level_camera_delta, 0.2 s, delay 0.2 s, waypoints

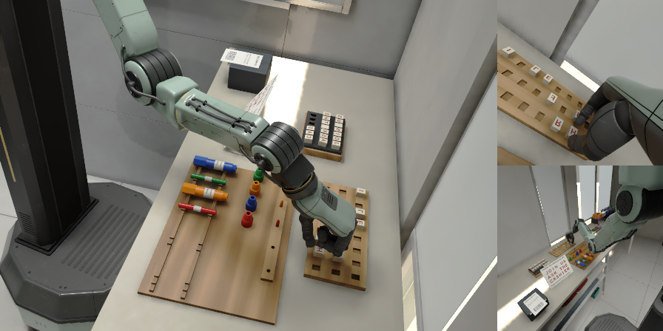R 232 755 624, 0 100 0, 97 0 -24, 9, tips 20 36 148, 21 76 150, 8 53 90, -13 49 80. Base. Camera 805, 8 67 74, 99 -11 0

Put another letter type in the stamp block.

R500509500500500500499t500500500i500500500m500500500r500500500 B500500501
